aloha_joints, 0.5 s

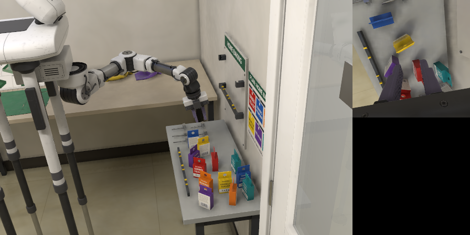R joints -56 91 92 106 -82 -80 40, 777 24 216, 21 -1 -98, 98 -1 21, 30. Torso joints 678. Base. Camera 506 -1520 1093, 9 87 -48, 99 -14 -7
[-0.973, 1.592, 1.598, 1.844, -1.428, -1.401, 0.697, 0.28, 0.678, 0.000, 0.000, 0.000]

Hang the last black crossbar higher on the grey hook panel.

[-0.872, 1.530, 1.694, 1.994, -1.431, -1.442, 0.453, 0.28, 0.677, 0.000, 0.000, 0.000]
